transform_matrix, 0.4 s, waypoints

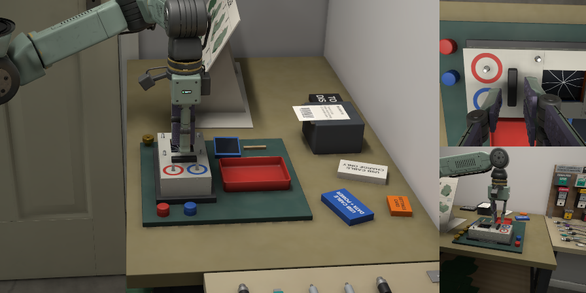R 498 -383 114, 0 1 -100, 38 92 1, 24. Camera -84 -1502 767, 45 76 -47, 87 -50 2
matrix: -0.924 0.381 -0.004 0.498 0.381 0.924 0.010 -0.383 0.007 0.008 -1.000 0.114; gripper: 0.024

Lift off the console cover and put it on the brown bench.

matrix: -0.918 0.398 0.001 0.498 0.398 0.918 0.001 -0.382 -0.001 0.001 -1.000 0.093
